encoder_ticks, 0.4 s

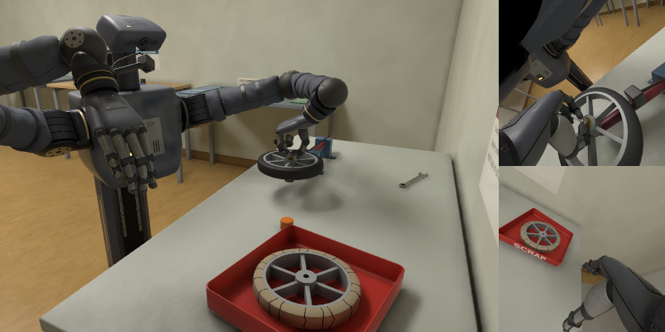R joints 126 51 -96 106 87 -84 56, 530 -210 222, 0 0 -100, 100 0 0, 96, tips 15 -12 123, 21 106 124, 4 106 125, -13 107 122, -28 104 102. L joints 114 49 -107 84 140 -115 -119, 440 286 118, -5 -2 -100, 94 33 -5, 2, tips 17 -34 106, 18 -57 107, 7 -45 63, -10 -43 56, -22 -42 51. Torso joints 500. Base. Camera 1069 -427 434, -70 62 -35, 66 75 0
3479,2626,960,3257,3042,1094,2682,96,15,-12,123,21,106,124,4,106,125,-13,107,122,-28,104,102,3344,2609,825,3006,3636,738,693,2,17,-34,106,18,-57,107,7,-45,63,-10,-43,56,-22,-42,51,500,0,0,2048

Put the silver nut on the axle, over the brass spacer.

3479,2626,960,3257,3043,1094,2681,96,15,-12,123,21,106,124,4,106,125,-13,107,122,-28,104,102,3345,2608,818,3012,3632,739,679,8,16,-30,106,18,-61,107,6,-45,63,-10,-43,56,-22,-42,51,500,0,0,2048
